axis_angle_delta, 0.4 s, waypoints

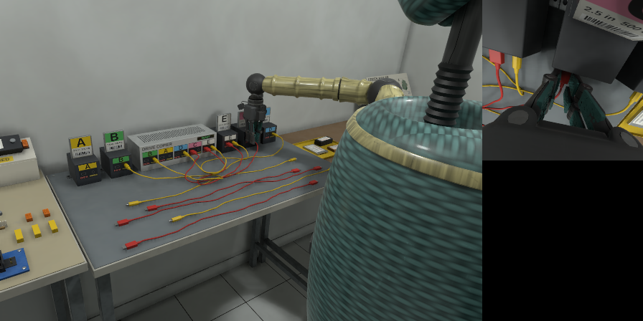R 634 -755 57, -1 0 -100, -48 -87 0, 16. Base. Camera 113 577 598, 36 -84 -41, -91 -42 6

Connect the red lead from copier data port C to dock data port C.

position: 1.2 -0.5 0.2; rotation: -0.48 -0.88 0.00 0.9; gripper: 0.0
base: 0.0 0.0 0.0
